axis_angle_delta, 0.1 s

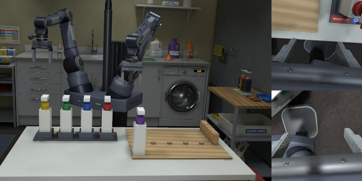R 306 -259 356, 0 0 -100, 0 -100 0, 110. L 310 335 288, 1 -1 -100, 49 -87 1, 80. Base. Camera 1867 1034 635, -90 -39 -22, -40 91 5

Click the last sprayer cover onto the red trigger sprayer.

right position: 0.0 0.0 0.0
left position: -2.1 1.4 0.5; rotation: 0.54 0.84 -0.04 0.3
base: 0.0 0.0 0.0
